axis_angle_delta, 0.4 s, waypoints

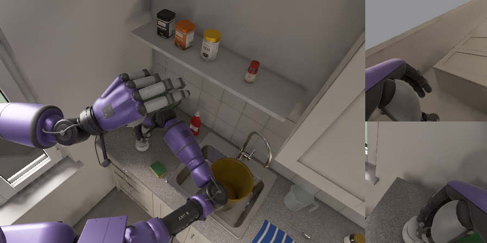R 773 -442 1021, -10 10 -99, 82 57 -2, 8, tips 27 59 217, 42 95 220, 11 91 217, -18 75 98, -39 73 89. L 421 -575 1756, 44 -89 -9, 39 28 -88, 66, tips 26 -36 218, 41 -128 220, 11 -128 219, -17 -70 115, -38 -68 104. Camera -101 -496 2292, 61 -14 -78, -11 -99 8

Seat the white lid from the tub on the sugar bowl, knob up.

right position: 0.0 0.0 -0.6; rotation: 0.07 0.52 0.85 0.2; gripper: 0.0; thumb: 0.3 0.7 -0.1; index: -0.2 -0.8 -0.3; middle: 0.0 0.2 0.2; ring: 0.0 0.0 0.0; little: 0.1 0.0 0.0
left position: 0.0 0.0 0.0; rotation: 0.20 0.90 0.37 0.2; gripper: 6.6; thumb: 0.0 0.0 0.0; index: 0.1 0.0 -0.1; middle: 0.0 0.0 0.0; ring: 0.0 0.0 0.0; little: 0.0 0.0 0.0
